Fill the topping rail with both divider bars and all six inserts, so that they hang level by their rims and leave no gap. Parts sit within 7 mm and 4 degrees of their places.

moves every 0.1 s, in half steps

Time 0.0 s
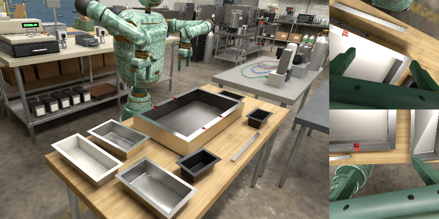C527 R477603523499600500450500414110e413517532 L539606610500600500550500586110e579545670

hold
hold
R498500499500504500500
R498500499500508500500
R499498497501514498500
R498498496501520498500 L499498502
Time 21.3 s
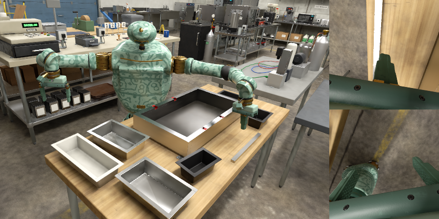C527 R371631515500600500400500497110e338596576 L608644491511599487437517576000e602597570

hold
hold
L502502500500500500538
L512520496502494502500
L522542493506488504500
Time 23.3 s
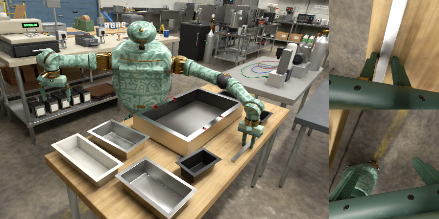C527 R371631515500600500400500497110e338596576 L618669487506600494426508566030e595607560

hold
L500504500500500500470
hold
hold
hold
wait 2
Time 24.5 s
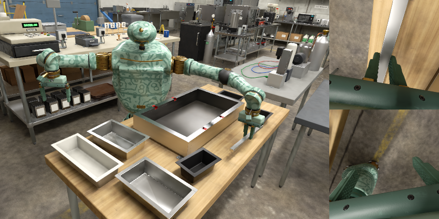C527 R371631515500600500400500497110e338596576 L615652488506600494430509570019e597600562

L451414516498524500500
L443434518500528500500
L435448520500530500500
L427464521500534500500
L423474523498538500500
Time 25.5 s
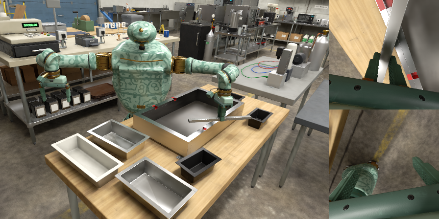C527 R371631515500600500400500497110e338596575 L578637499503599488484512598019e603594573

L419498525498540502500
L417498523500540502500
L417498525500540502500
L417500525498540500500
L419500525498538502500
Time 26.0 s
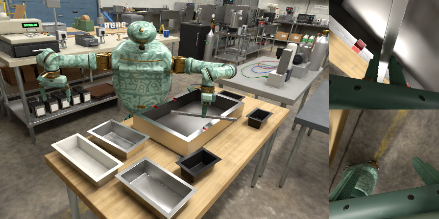C527 R371631515500600500400500497110e338596575 L557637506498599486520514597019e602594571

L419498525498538502500
L421498525498538502500
L419502525500540502500
L421504525500538502500
L423506525498536502500
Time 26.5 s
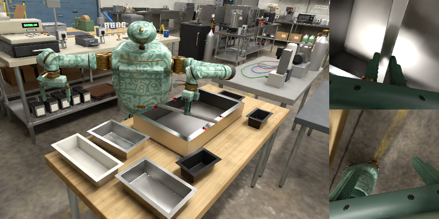C527 R371631515500600500400500497110e338596576 L538638511493599487549515586019e598594564

L429510523498534502500
L447514518500526502500
L468516511500516500500
L484510505500508500500
hold
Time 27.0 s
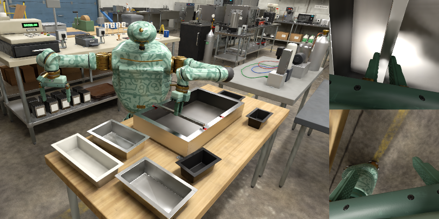C527 R371631515500600500400500497110e338596576 L526642515490599488565515574019e594595558

L500498502
hold
hold
hold
L502502500500500502500
L502506500
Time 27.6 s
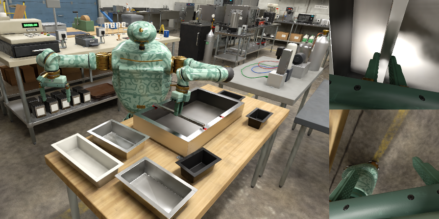C527 R371631515500600500400500497110e338596576 L526642515489599488565516574019e594595558

L502508502
L500510502498500500500
L502508500
L506506498498500498500
L508502500500500496500
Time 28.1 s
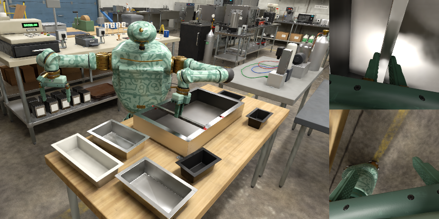C527 R371631515500600500400500497110e338596576 L527645515490599487565516574019e595597559

L506502506502500494500
L504504506510500488500
L500508502519500483500
L498512502517500485500
L498514500508500492500
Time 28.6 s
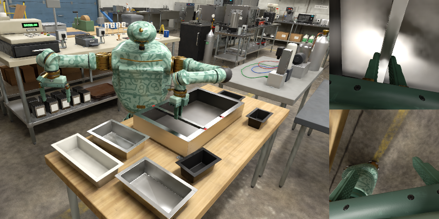C527 R371631515500600500400500497110e338596575 L527647516500600498566502575019e590595554

hold
hold
hold
L500500502500500500519
hold
hold
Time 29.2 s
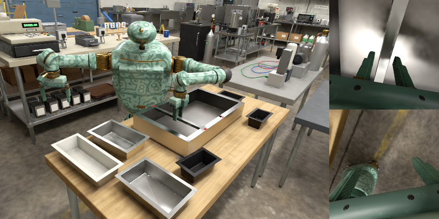C527 R371631515500600500400500497110e338596576 L527648516500600499566501575038e590595553

hold
L500488500
L500472502
L498454502
L498440502502500500500
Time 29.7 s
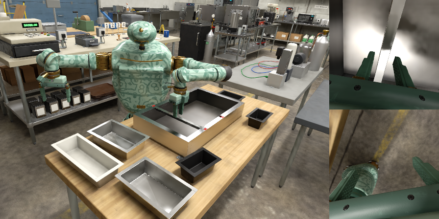C527 R371631515500600500400500497110e338596576 L527641516500600498566501575038e589592553

L500442502
L500454500502500502500
L500474500
L500488502
hold
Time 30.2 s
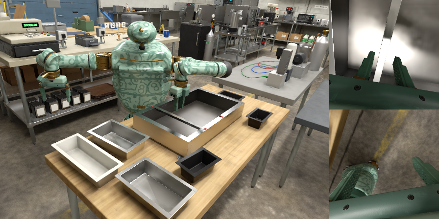C527 R371631515500600500400500497110e338596576 L527633516500600500566501575038e589588553

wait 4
L502500500
hold
hold
hold
B498501500
B493505499
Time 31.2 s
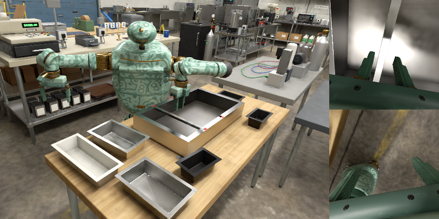C527 R371631515500600500400500497110e338596576 L527633516500600500566501575038e589588554

B486511498
B479518497
B472523496
B466528494
B460532493
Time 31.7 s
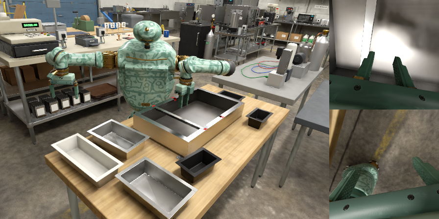C527 R378631528500600500400500498110e346596589 L535634527500600500567500574038e597588564

B456536493
B453539493
B451541493
B450540492
B450540492
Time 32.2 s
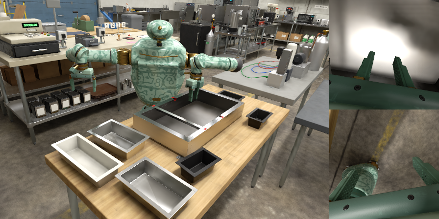C527 R393631553500600500400500500110e364596618 L550633548500600500569501573038e615588586

B452539493
B455537493
B459533494
B464529494
B470525495
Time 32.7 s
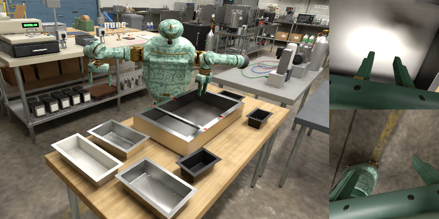C527 R411631581500600500400500503110e381596643 L567633572500600500571501571038e631588605

B476520496
B483514498
B491507499
hold
hold
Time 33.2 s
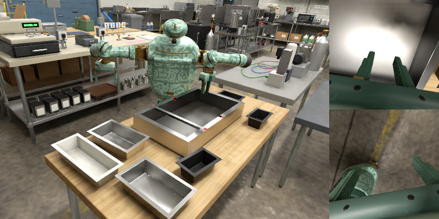C527 R416631589500600500400500504110e388596652 L573633579499600499571501570038e637588612

hold
hold
hold
hold
L488500506500508500500
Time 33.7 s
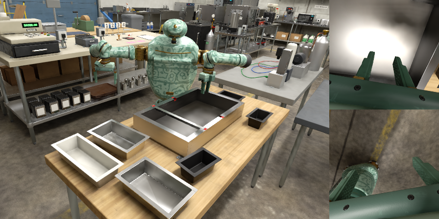C527 R416631589500600500400500504110e388596652 L572633578500600500571501570038e637588612

L476500513500518500500
L463502519500530500500
L453502524500536500500
L449504526500540500500
L449504526500540500500
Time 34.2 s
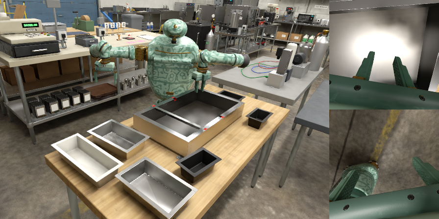C527 R416631589500600500400500504110e388596652 L563634583500600500587500549038e631587607

L449504526500540500500
L449502524500540500500
L449502524500540500500
L449504526500540502500
L449504526500540502500
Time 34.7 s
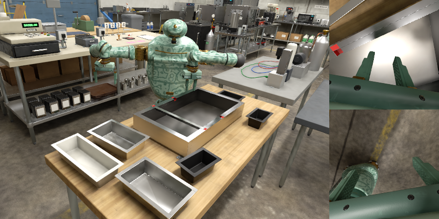C527 R416631589500600500400500504110e388596652 L550635589500600500599500515038e621585601

L449504526500540500500
L449502526500538500500
L449504526500538500500
L451508526500540502500
L451512526500540502500
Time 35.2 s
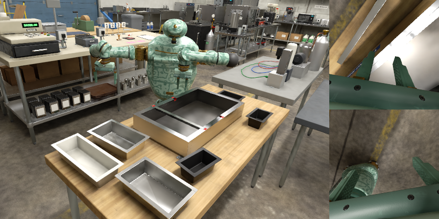C527 R416631589500600500400500504110e388596652 L536637596500600500598500480038e609584596

L449520526500540500500
L449530526500538500500
L453544524500536500500
L461556519500532500500
L469574515500526502500e466552487
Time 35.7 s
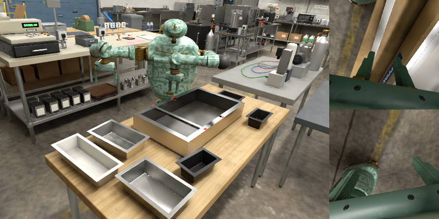C527 R416631589500600500400500504110e388596652 L524646602500600500586500449038e596588592

L476584511500518502500
L488574508498510502500
L496550504498504500500
L500524502
hold
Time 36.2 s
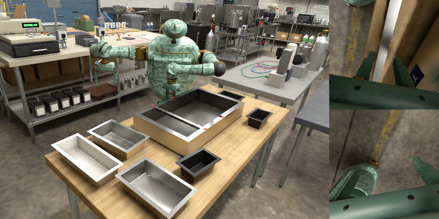C527 R416631589500600500400500504110e388596652 L521662603500600499581500441038e591598590

hold
hold
hold
hold
L494514498500500500492
L490528496
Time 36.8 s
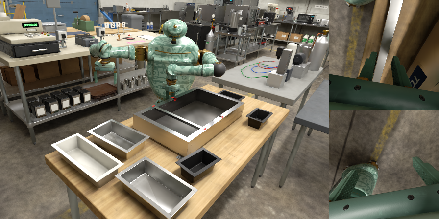C527 R416631589500600500400500504110e388596652 L520664603500600500581500441030e591598590

L492534498
L498530500
L500520502
L500508500
L500502500
